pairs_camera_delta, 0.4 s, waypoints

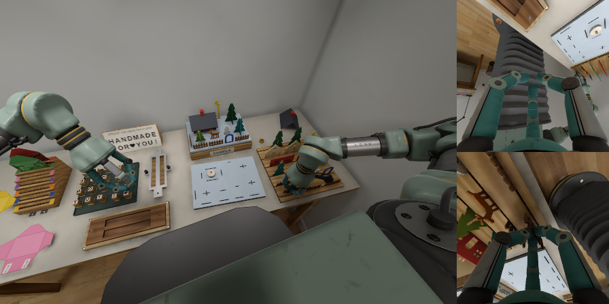R 252 144 675, 0 62 78, -72 54 -43, 0, tips 0 -6 146, 8 6 147, -6 3 146. L -277 87 473, 48 73 48, 12 -60 79, 14, tips 0 15 147, 13 -7 146, -13 -7 147. Base. Head -20 52. Camera 671, 0 -61 -79

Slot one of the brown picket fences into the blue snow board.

R: position x=-135 y=-6 z=-4 rotation rx=-7.5 ry=+3.4 rz=+1.4 grip=+26 thumb thumb_x=+0 thumb_y=+22 thumb_z=-15 index index_x=-28 index_y=-18 index_z=-23 middle middle_x=+26 middle_y=-15 middle_z=-22 | L: position x=-1 y=+0 z=+1 thumb thumb_x=+0 thumb_y=+1 thumb_z=+0 index index_x=+0 index_y=+0 index_z=+0 middle middle_x=+0 middle_y=+0 middle_z=+0 | base forward=+0 left=+0 turn_left=+0.0
